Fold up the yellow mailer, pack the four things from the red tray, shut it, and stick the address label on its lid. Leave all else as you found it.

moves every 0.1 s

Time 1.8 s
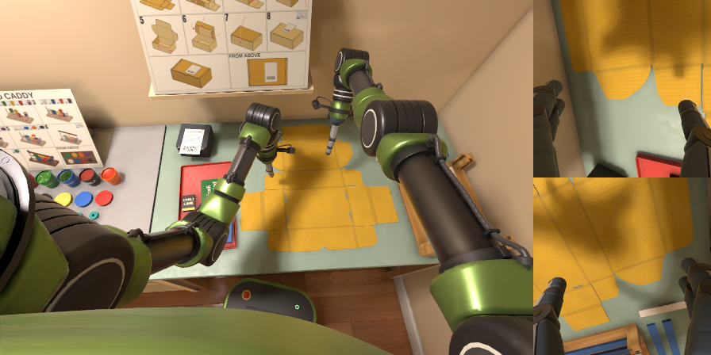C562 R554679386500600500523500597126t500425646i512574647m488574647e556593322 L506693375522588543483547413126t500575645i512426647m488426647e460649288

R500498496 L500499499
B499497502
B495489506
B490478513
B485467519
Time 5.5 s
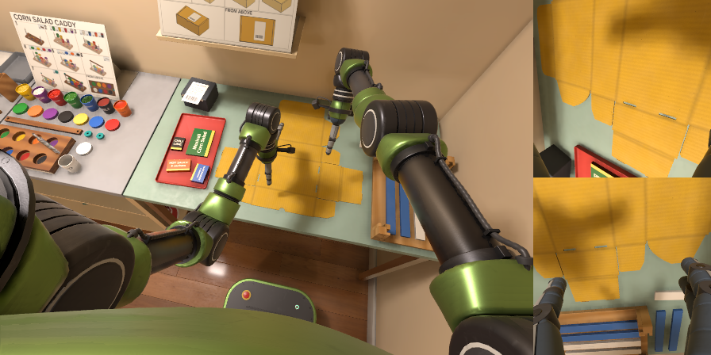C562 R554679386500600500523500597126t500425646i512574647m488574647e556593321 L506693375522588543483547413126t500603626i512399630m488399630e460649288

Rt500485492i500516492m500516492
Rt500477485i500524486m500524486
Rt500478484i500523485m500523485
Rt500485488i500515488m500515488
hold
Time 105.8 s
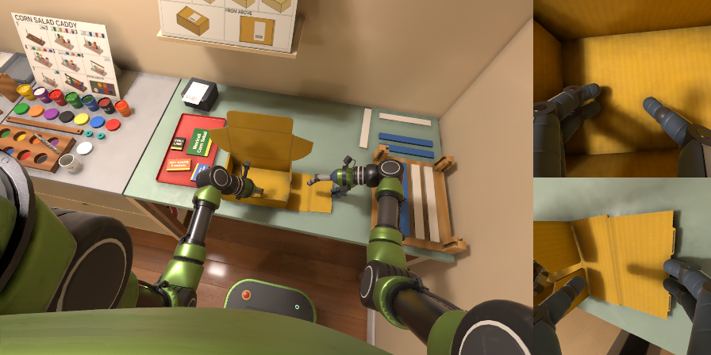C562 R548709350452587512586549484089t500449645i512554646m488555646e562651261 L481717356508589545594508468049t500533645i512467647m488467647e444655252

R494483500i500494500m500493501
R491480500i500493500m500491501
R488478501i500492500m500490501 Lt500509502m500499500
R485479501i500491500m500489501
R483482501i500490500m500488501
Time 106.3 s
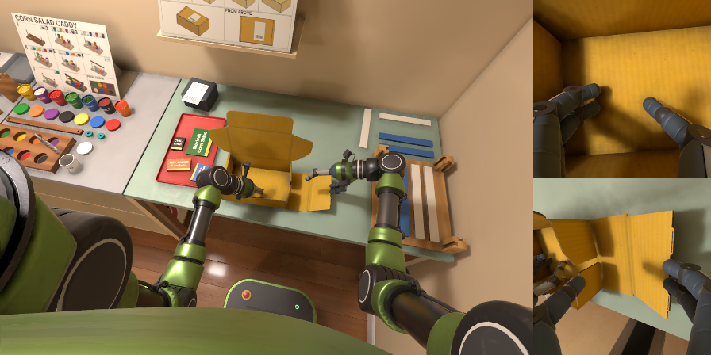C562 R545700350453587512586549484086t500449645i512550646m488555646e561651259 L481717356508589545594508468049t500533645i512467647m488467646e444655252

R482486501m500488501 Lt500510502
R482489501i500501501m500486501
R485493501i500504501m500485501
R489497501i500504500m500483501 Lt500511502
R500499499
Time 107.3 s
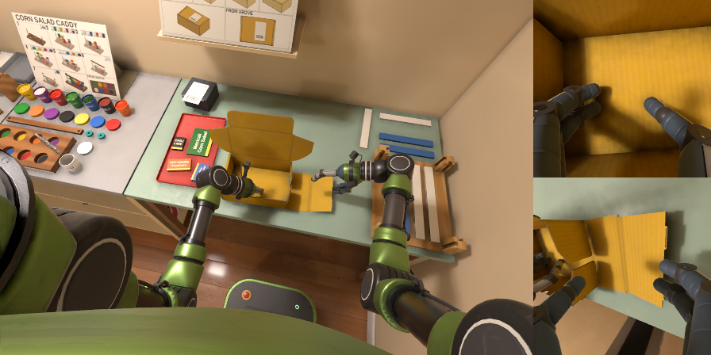C562 R552703349451586512585550484081t500449645i512550647m488545647e563651260 L481717356509589545594507468050t500534646i512467647m488468646e444655252

R505536500
R500522500
R500508501 Lm500498501
hold
Lm500497501
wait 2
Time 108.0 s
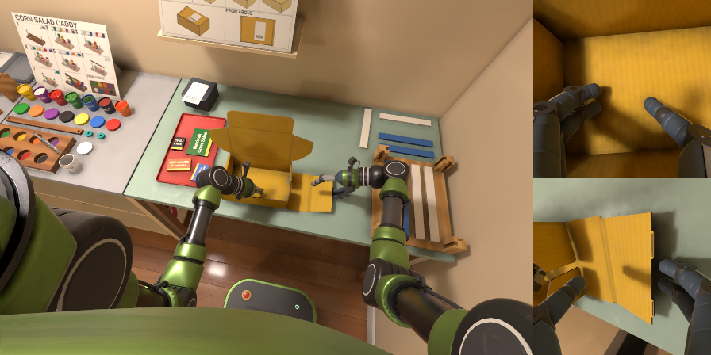C562 R552710349451587512585550484083t500449645i512550647m488549647e564650262 L481717356509589545594507468049t500534646i512467647m488468647e445655252

hold
R500501501
Lm500496500
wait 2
R490497505504507502500t500497500i500503500m500504500
R480494510507513505500 Lt500511501m500498501
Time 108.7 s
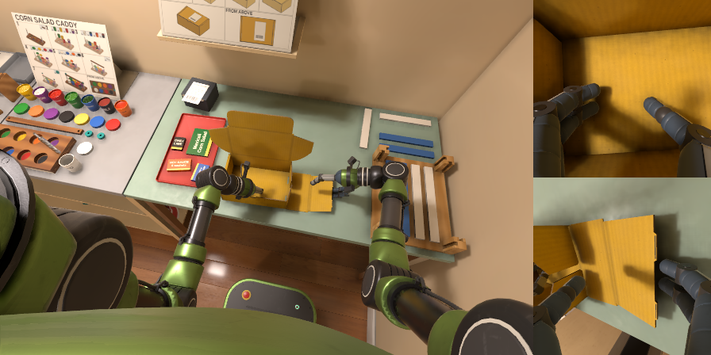C562 R551710350451586516584551482086t500448645i512551647m488551647e564651261 L481717356509589545594507468050t500534646i512467647m488466646e444655252

R471487509508512510500i500503500
R468480507507506513500
R469474504506503513500
R470470503506502512500 Lm500498501
R471468502507504510500 Lt500511502
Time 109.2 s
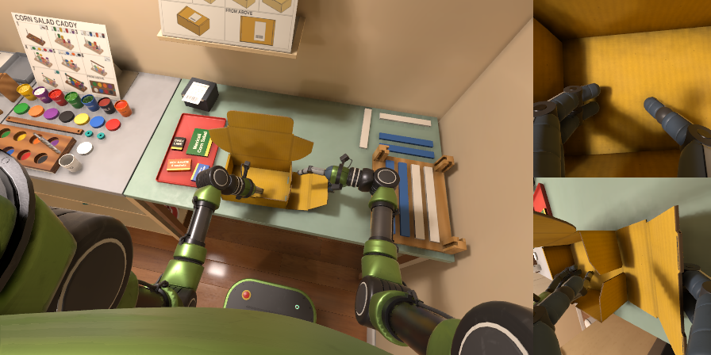C562 R537700353439574530572567480091t500446645i512554647m488555647e559653253 L481717356508589545594507468050t500534645i512467647m488466647e444655252

R471467502509505510500m500498500 Lm500499501
R469468502509506510500m500496500
R467471502509506512500i500499500
R464477503509506513500m500495500
R464483503509506513500m500495500
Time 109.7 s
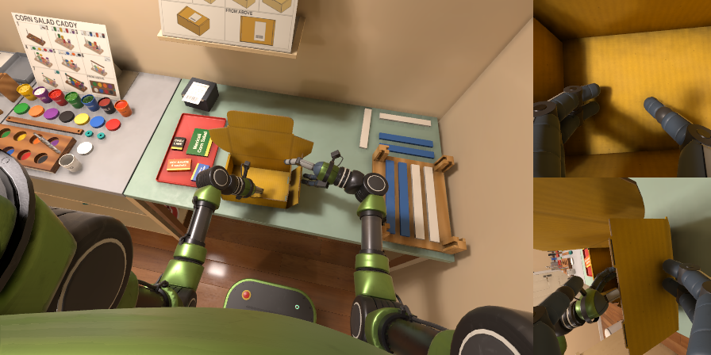C562 R523686355432558545558580485090t500446645i512553647m488554646e555654245 L481717356508589545594507468050t500534646i512467647m488466647e445655253

R474490503506504510500 Lt500512501
R490497501 Lm500499500
R512502500500500501500m500497501
R530506497498498498500 Lm500499500
R541513496497497497500
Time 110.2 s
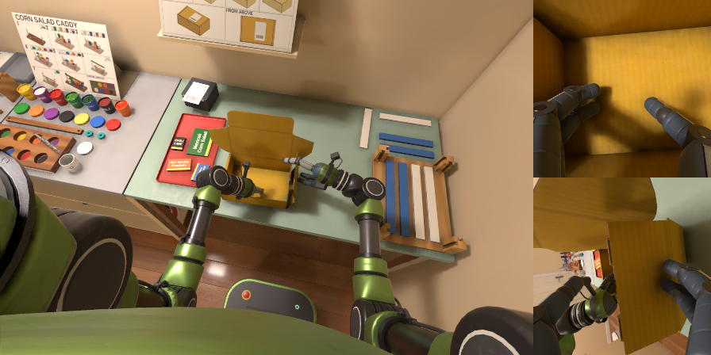C562 R524685354430554547555583486089t500446645i512553647m488551647e555655243 L481717356509589545594507468051t500535645i512467647m488467646e445655252

R544521496496496498500m500499500
R541529496496496498500 Lt500511502
R534535497496496499500t500499500i500501500m500502500
R518538500497496499500m500503500
R502536502m500503500 Lt500511502
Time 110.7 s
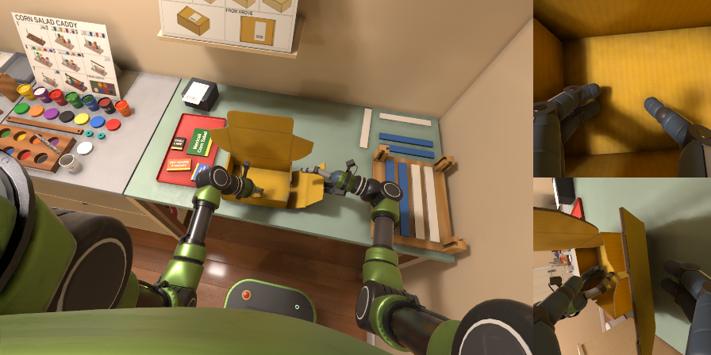C562 R538699353428557540557581486090t500445645i512554647m488552647e559653251 L481717356509589545594507468050t500534646i512467647m488466646e445655252

R495525502m500502500
Lm500500501
hold
R500500501499500500500
hold
R500500501
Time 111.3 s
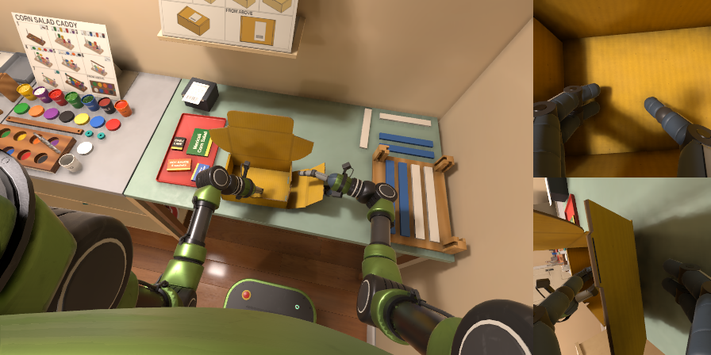C562 R537704353428558539557581485091t500445645i512554647m488554647e560653254 L481717356509589545594507468051t500534646i512467647m488467647e445655252

R498500500t500497500i500503500m500503500
R489494501502501503500
R479487503504502507500t500496500i500504500m500504500
R475482502507507510500
R477480500510512512500t500498500 Lt500510501
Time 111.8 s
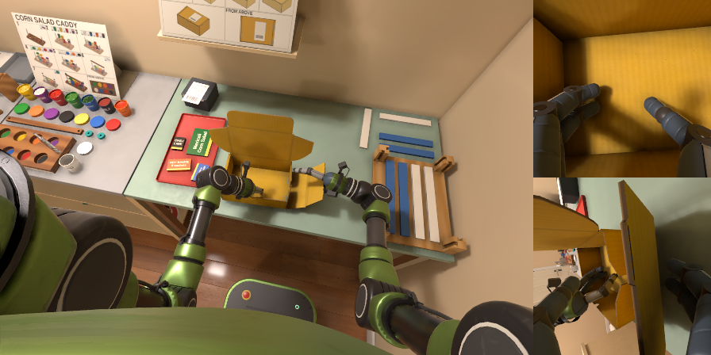C562 R531700354426551543551585487098t500442646i512557647m488557647e559653251 L481717356509589545594507468050t500534646i512467647m488467647e445655252

R481480498512516513500
R483480498513517514500 Lm500501500
R482483498512517516500
R482487498511515516500
R487493499507511512500
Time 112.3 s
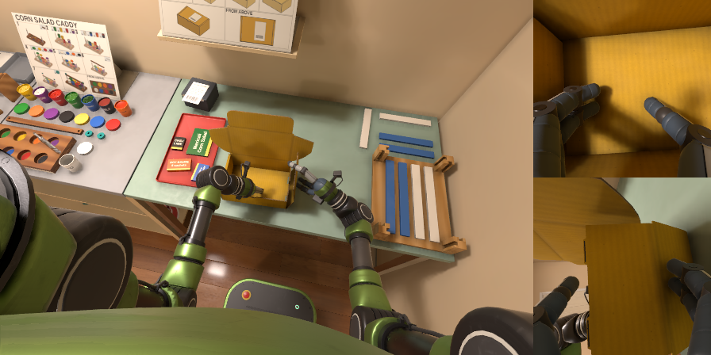C562 R523691354431525568529595494101t500441646i512558647m488561646e554655239 L481717356508589545594507468050t500534645i512467647m488467647e445655253

Rm500497500
Rm500496501 Lm500501500
Rm500495501
hold
Rt500503500i500498500m500493501
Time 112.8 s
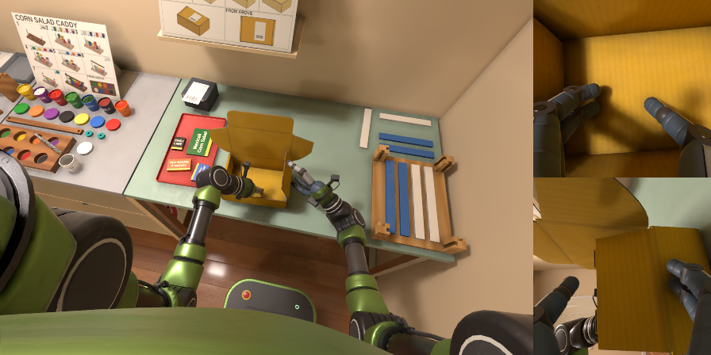C562 R521690354434520572524597495101t500441646i512558647m488560646e554655238 L481717356508589545594507468051t500534645i512467647m488467647e445655252

R500502501500499500500t500506501i500495501m500494501
R500503501500498500500t500514501i500489501m500489501
R501504501500497500500t500522500i500483501m500482501
R501505501500497501500t500523498i500482499m500479500
R501504501500497501500t500518497i500484498m500479499
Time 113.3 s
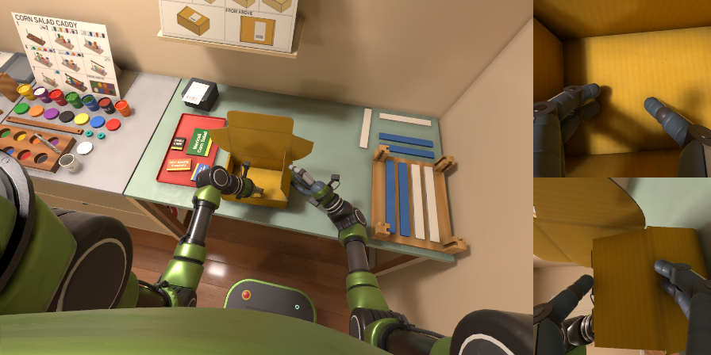C562 R522691353432520570525597496067t500462646i512542647m488551647e554655239 L481717356508589545594507468050t500534645i512467647m488466647e445655252

R500504502500497501500t500489499i500505499m500496499
R499503502500496500500t500484501m500499500 Lm500502500
R499504502500496500500t500492501i500504500m500494500
R500506502500496499500t500498500i500501500m500496500
R499507502500497497500t500503500i500497500m500495500
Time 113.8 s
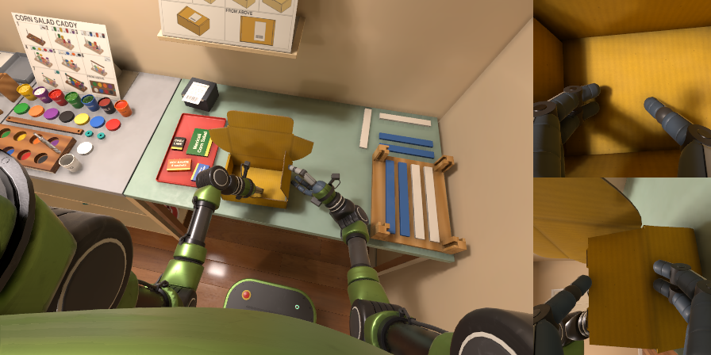C562 R522693354428520567525597498069t500456646i512543646m488542646e555654243 L481717356508589545594507468050t500534645i512467647m488466647e445655253

R497508503499498491500t500505499i500495500m500495500
R495508504498500485500t500512499i500491500m500492500
R493509504497501480500t500520497i500485498m500487499 Lm500502500
R492509504497502477500t500520496i500484497m500485498 Lt500510502
R492508505497502476500t500509499i500492499m500492500
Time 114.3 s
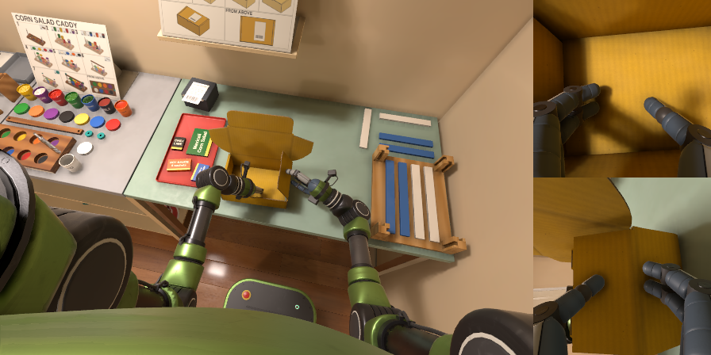C562 R521697355435539565547588494038t500474643i512529645m488530645e554655240 L481717356508589545594507468050t500534645i512467647m488466647e444655253

R491508505498503476500t500498501i500500501m500499501 Lm500503500
R491508505499504476500t500493502i500505502m500503502
R491509504500504476500t500492502i500505501m500503502
R492509504500504476500t500492502i500504501m500503501
R494510503500504476500t500496502i500501501m500500501
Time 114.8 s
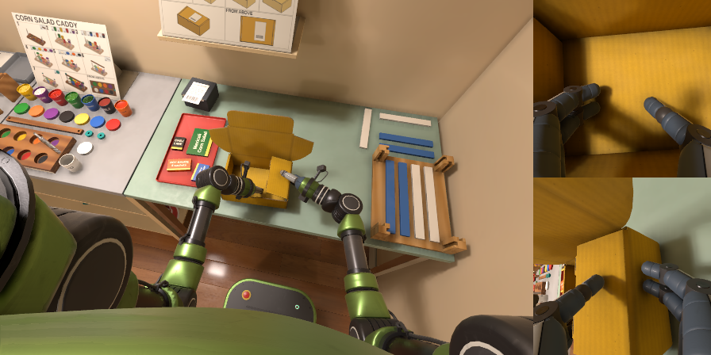C562 R518701356457561567575565489044t500469645i512531646m488531646e553655235 L481717356509589545594507468050t500534646i512467647m488467647e445655253

R495510503500504476500
R496510502502504475500t500504500i500497500m500497500
R497510501503504476500t500506499i500496499m500496499
R498511500505504476500t500507499i500495499m500496499
R498512500504503476500t500506499i500496499m500496499
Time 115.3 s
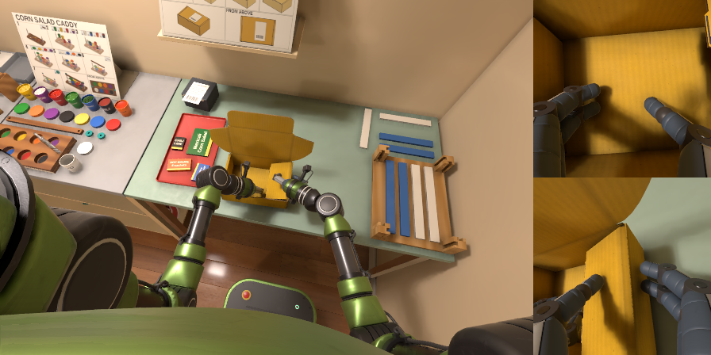C562 R517705357486569571593534485040t500471645i512528646m488528646e554655232 L481717356509589545594507468050t500534646i512467647m488467647e445655253

R498513501502502476500t500505499i500497499
R499515503498501476500t500504500i500497500m500497500
R500517505494500478500t500504500i500497500m500497500 Lt500510501m500501500
R502519507488500484500
R503520509484500490500t500504499i500497500m500497500
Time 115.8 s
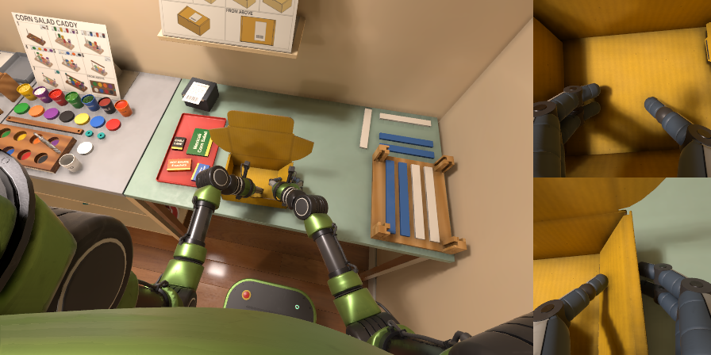C562 R517712358511573567599500484031t500476645i512524646m488524646e553655237 L481717356509589545594507468050t500535646i512467647m488468646e445655253

R504515507486501496500t500504499i500497500m500497500
Rt500505499i500496500m500496500
Rt500506499i500496499m500496499 Lt500509501
Rt500506499i500495499m500496499
Rt500507498i500495499m500496499
R502500500t500508498i500494499m500495499 Lt500508502m500500501
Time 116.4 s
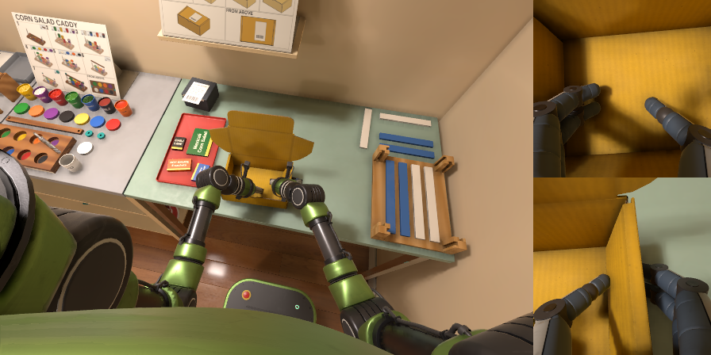C562 R518715359514580558598495483024t500479644i512520646m488519645e551655243 L481717356509589545594507468051t500535645i512467647m488468646e445655253

R504500500501499505500t500509497m500495499
R506500500502499511500t500510497i500493498m500494499
R507500500502500515500t500512497i500493498 Lm500499501
R508500499502500517500t500513496m500494498
R509500499503500517500t500515495 Lm500499500
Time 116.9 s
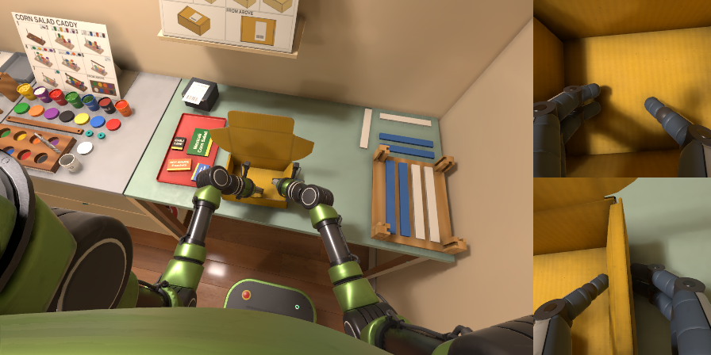C562 R519715359501581559598510484022t500478645i512516645m488517645e553655240 L481717356509589545594507468051t500535646i512467647m488468647e445655252

R509499499503500516500t500517494i500494498m500493498 Lt500507501
R506499500502500511500t500518493m500492498 L499512498t500505501m500498500
R504499501502500505500t500518493 Lt500503500i500501500m500499500
R501500501502501495500t500519493i500494499m500491498 Lt500495500i500504500m500503500
R499499501503501486500i500493498m500489497 Lt500489498i500507499m500506499
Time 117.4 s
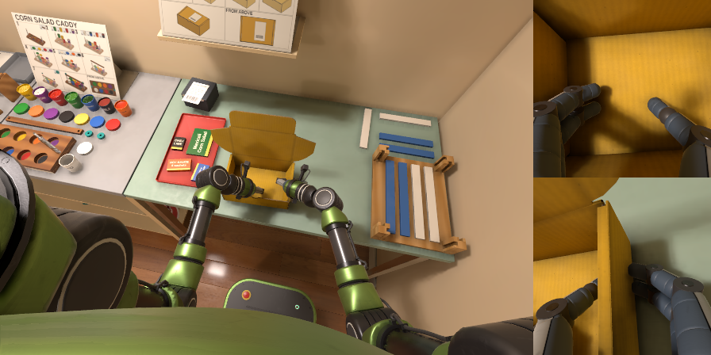C562 R520715358491578562596523485017t500481644i512514645m488517645e553655239 L481717356509589545594507468053t500538645i512468647m488468646e445655252

R498499501504502481500t500518493i500492498m500489497 Lt500483497i500510498m500510498
R497499501505501480500t500519492i500491497m500488496 Lt500484497
R498499502504501486500t500519492i500489496m500487496 Lt500490499i500502500m500508500
Rt500519492i500487495m500486495 Lt500499501i500497501m500504501
Ri500485494 Lt500504502i500495501m500501502
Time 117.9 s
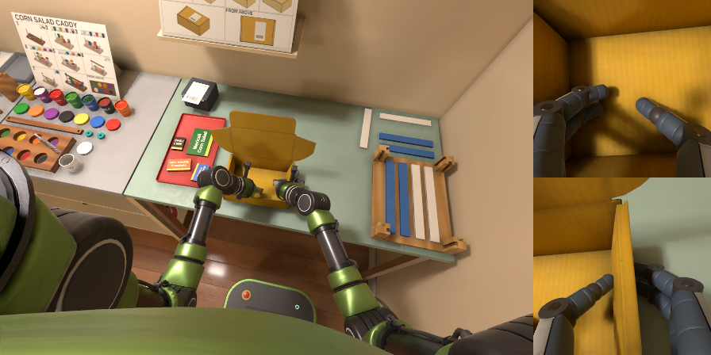C562 R520715358510575565599501483015t500484643i512517646m488516646e553655238 L481717356507589546594510468034t500524643i512476645m488470645e445655252

Rt500518492i500484493m500484494 Lt500505502i500495501
Rt500519491i500482492m500483493 Lt500507502i500495500m500500501
R500499501 Lm500499501
Rt500517492i500482493m500483493 Lt500508502i500497500
Rt500513494i500483493m500483494
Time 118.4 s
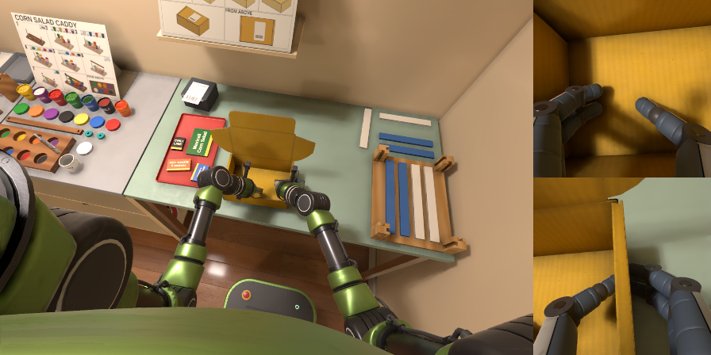C562 R520715358511575565599500483004t500492641i512513645m488513644e552655238 L481717356506589546594510468037t500524643i512470646m488470645e444655252

Ri500483493 Lt500509502m500498501
Rt500509496i500488495m500488495
Rt500503499i500497499m500497499 Li500499500
Rt500499500i500501500m500501500 Lm500498502
Rt500498500i500502500m500502500
Ri500501499m500502499
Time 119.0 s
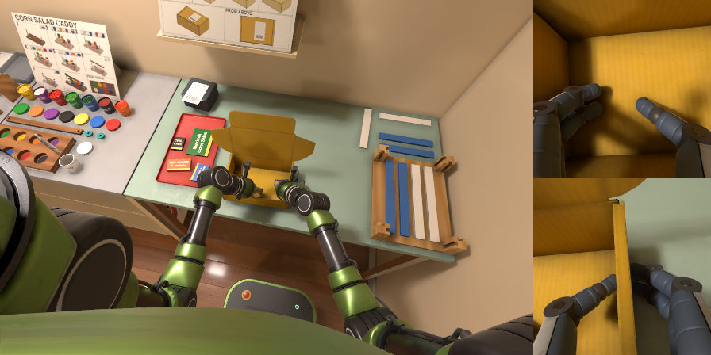C562 R520715359511575565599500483008t500490642i512516646m488515645e552655238 L481717356507589546594510468038t500524643i512468646m488470645e444655252

Ri500500499
R498500501499500499500
R497501501494500495500m500499499
R495502501490501492500m500498500
R496502501491501493500
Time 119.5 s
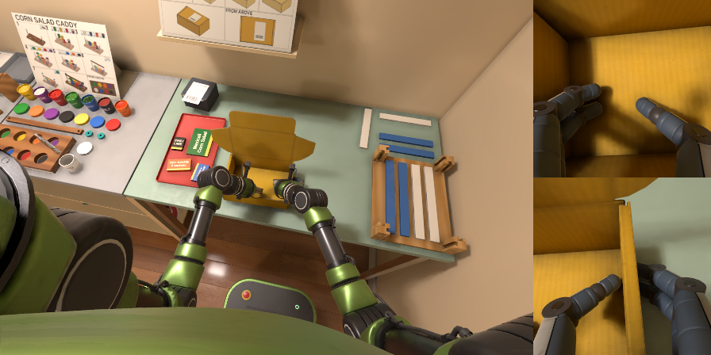C562 R519715359514578561598495483011t500489641i512518645m488518645e551655241 L481717356506589546594510468038t500524643i512468646m488470645e444655252

Ri500497499 Lt500509502
Ri500495499m500496499
Rt500497504i500501501m500502501
Ri500502501m500503501
hold
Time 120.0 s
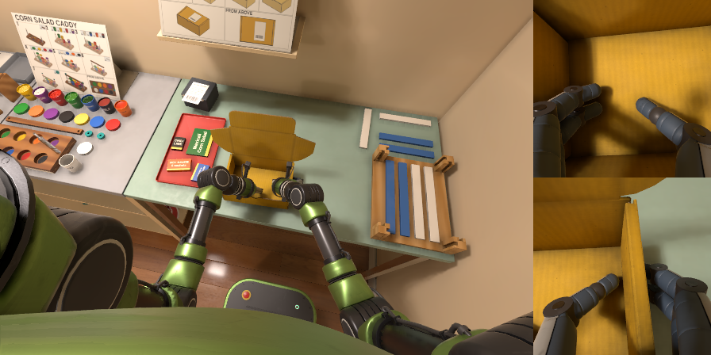C562 R519716359518580557598491483016t500487644i512521646m488520646e551655243 L481717356506589546594510468038t500524643i512468646m488470645e444655252

Rt500502501
Rt500504500
Rt500505500
Rt500505500
Rt500504500
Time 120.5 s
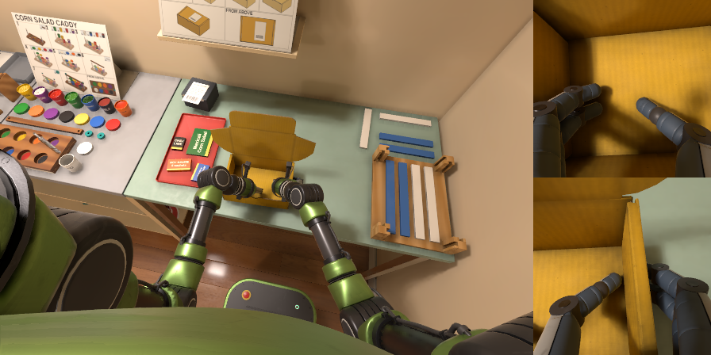C562 R519716359517580557598491483013t500491645i512522647m488521646e551655243 L481717356506589546594510468039t500525643i512468646m488470645e444655252

Rt500502499i500497499m500498500
Rt500508495i500491497m500492498
Rt500516490i500484494m500485495
Rt500519488i500481493m500482493
R500500500500500502500t500516490i500482493
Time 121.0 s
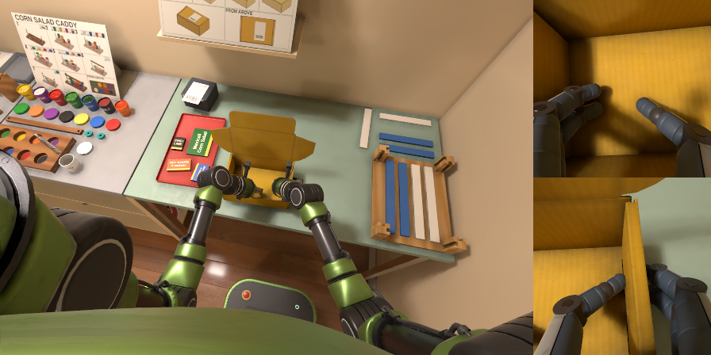C562 R519716359517580557598491483004t500497642i512519646m488518646e551654243 L481717356506589546594510468039t500525643i512468646m488470645e444655252

R502499499501499508500t500516490i500481493
R504499499502499514500t500516491m500483494
R506499498503499518500i500482494
R508499498503500519500t500517490i500484494m500484494
R509499498503500519500
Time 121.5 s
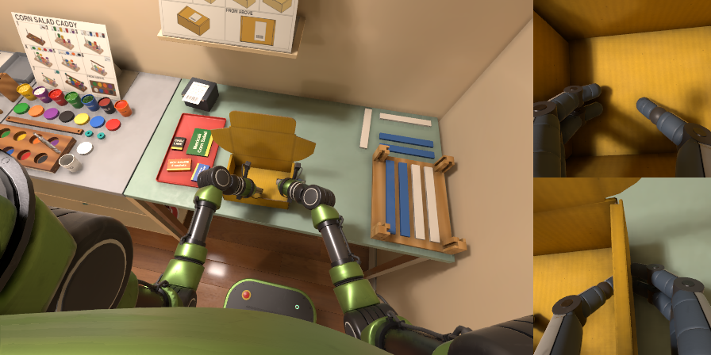C562 R520715359501580560598511484004t500495643i512515645m488516645e553655240 L481717356506589546594510468039t500525643i512468646m488471645e445655252

R509499499503500518500t500520488i500487495
R507499500502500513500
R505499500502501505500t500521488i500490496m500486495
R502499500502501493500
R500499500503502484500
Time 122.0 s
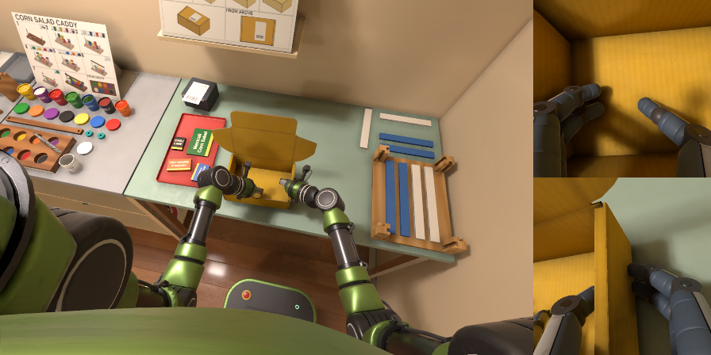C562 R521715358490578562596524485004t500493644i512514645m488516645e553655238 L481717356507589546594509468039t500527643i512468646m488472645e445655252

R499499501503502479500
R499499501504502479500t500522486
R499498501503501485500
hold
Rt500520488i500487495
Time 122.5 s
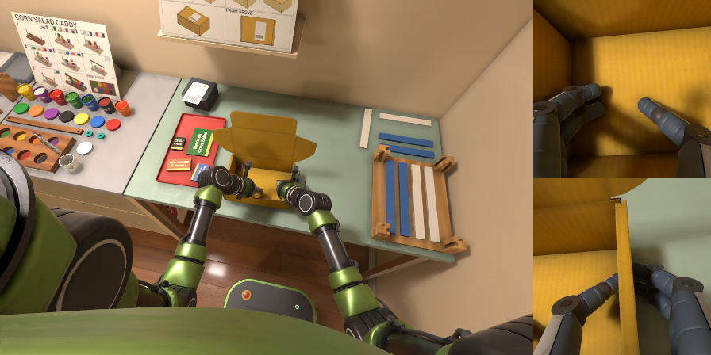C562 R521715358511576565599500484003t500495643i512516646m488516645e553655238 L481717356507589546594509468039t500527643i512468646m488472645e445655252

R502497501
hold
Rt500515492i500490496m500491496
R503497500503501499500t500504498i500497499m500497499
R503496499505501499500t500499500i500501500m500501500
R503496499507501499500t500498500i500503500m500502500
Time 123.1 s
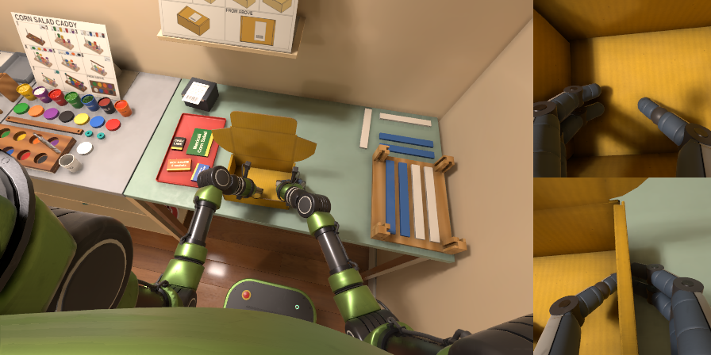C562 R521715358512573567599500483007t500492644i512516646m488516645e553655237 L481717356507589546594509468039t500527643i512468646m488472645e445655252

R502497499507500499500
R501500500505500499500i500501500m500501500
R501503500503500499500i500497500m500498500
R500506500t500503498i500496500m500496500
R500508500
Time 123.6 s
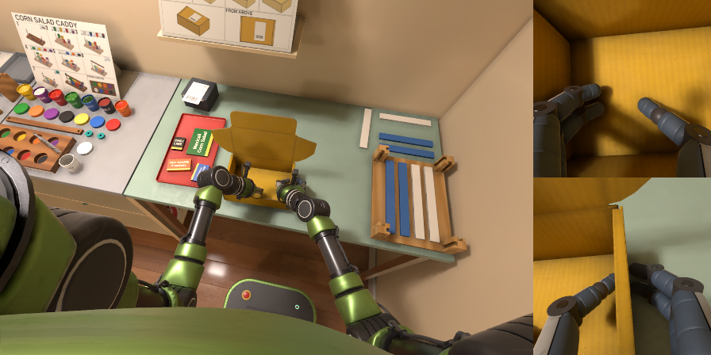C562 R521715358512569571598500483007t500490644i512515646m488515645e553655235 L481717356507589546594509468039t500526643i512468646m488472645e445655253

R501510500500500499500t500504498
R501510499t500497502i500497501m500503502
R501510499t500496502m500503501
R501509500i500500501
Rt500508497i500494498m500493498
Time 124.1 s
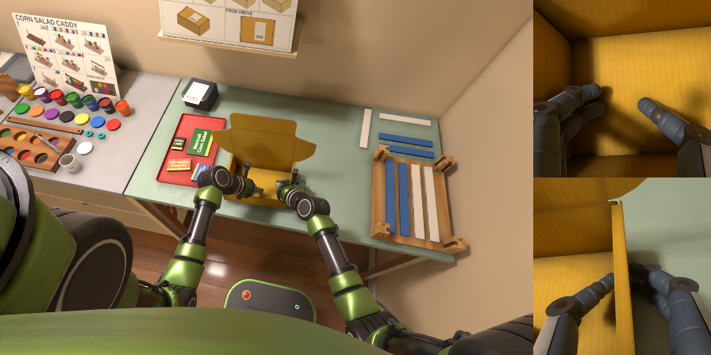C562 R521716359513571569598500482011t500487645i512514647m488517646e553655236 L481717357507588546594509468039t500526643i512468646m488472645e445655253

R500508500503500499500t500517491i500487494m500485495
Rt500523487i500482491m500481492
hold
Ri500483492m500484493
R500509500504500499500
R500512500505500498500
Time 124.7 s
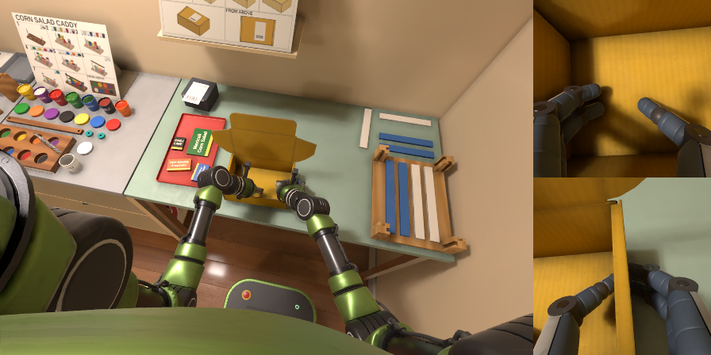C562 R521716359513571569598499482003t500491643i512512646m488512645e553655237 L481717357507588546594509468039t500526643i512468646m488472645e445655253

R500515500506501498500
R500516500506500498500
R500514500t500515493i500488495m500489496
R500509500505499499500t500505498i500497499m500497499
R500502500504498500500t500499500i500501500m500501500
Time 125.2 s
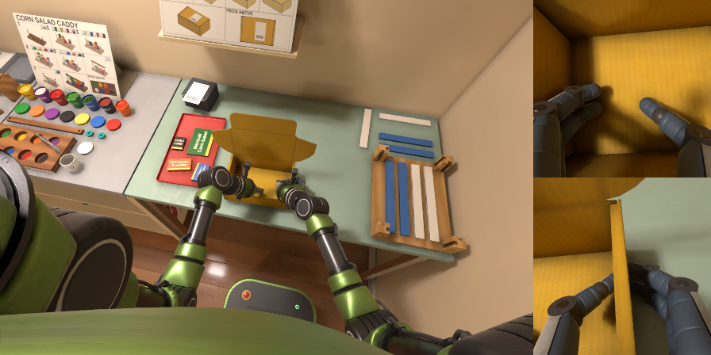C562 R522716359514572569598499481004t500491644i512512646m488512645e553655238 L481717357507588546594509468043t500529644i512468646m488469646e445655254

R500497500t500498500i500502500m500502500
R500492500t500501500i500500499m500500499
R500488500t500500499i500501500m500501500
R500487500t500492500i500507500m500507500
Rt500489500m500508501
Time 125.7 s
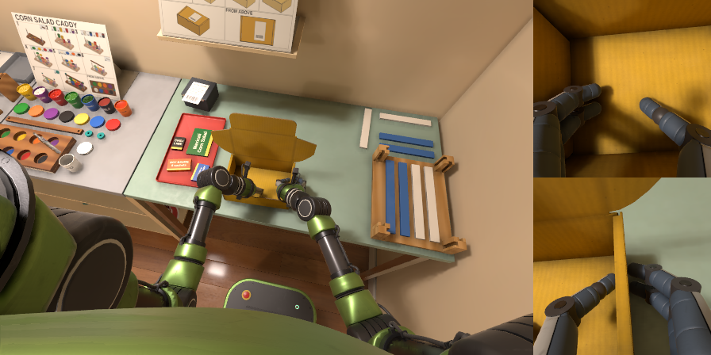C562 R521712358513569571599499483011t500487644i512515646m488515645e553655234 L481717356507589546594509468043t500529644i512468646m488469646e444655252

Rt500489501i500506501m500506501
Rt500494501
Rt500498501
hold
hold
R499497500t500499500i500501500m500502501
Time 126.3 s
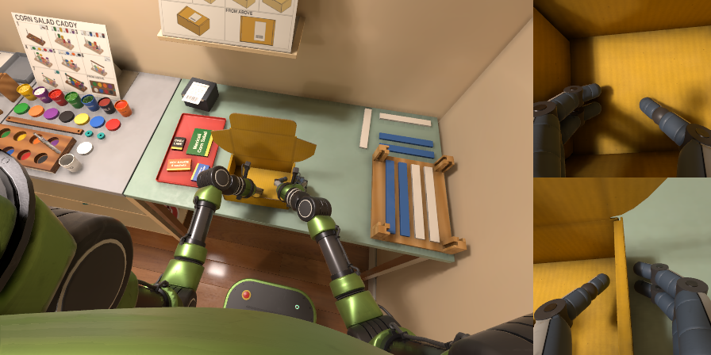C562 R521711358513569571599499483027t500477645i512521647m488521646e554655234 L481717356507589546594509468043t500529644i512468646m488469646e444655252

R499483500497500501500i500502500
R499466500495500501500t500497500i500504500m500504500
R498455500493500501500
R496455499493500501500t500497500i500503500m500503500
R488469499493500501500
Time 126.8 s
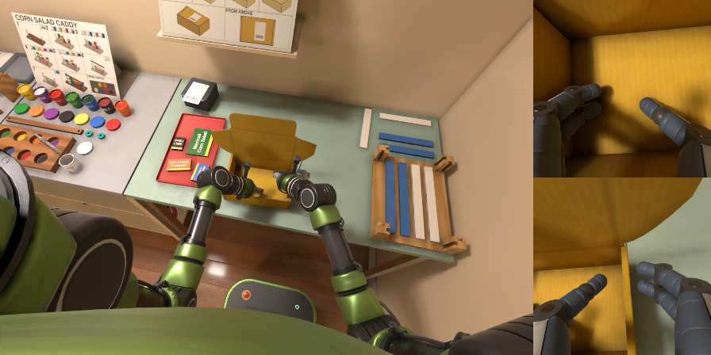C562 R520696358511574566599500483034t500474645i512525647m488525647e553655235 L481717356507589546594509468043t500529644i512468646m488469646e444655253

R481487498494500501500
R483504499
R490515500
R497519501
R500519500 L500507498
